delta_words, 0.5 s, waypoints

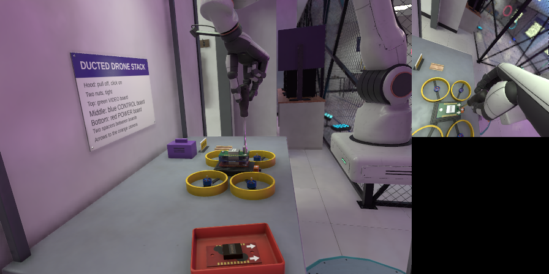R 121 72 813, -1 100 0, 71 1 71, 25, tips 22 41 176, 34 87 178, 9 88 178, -14 61 80, -31 59 72. Base. Camera 1215, -2 25 97, 100 8 0

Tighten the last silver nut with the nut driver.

R left 1 down 2 away 1 tipnear 1 cw 62 close 15t501517496i499493498m499492497r500500500l501500501 B500500500
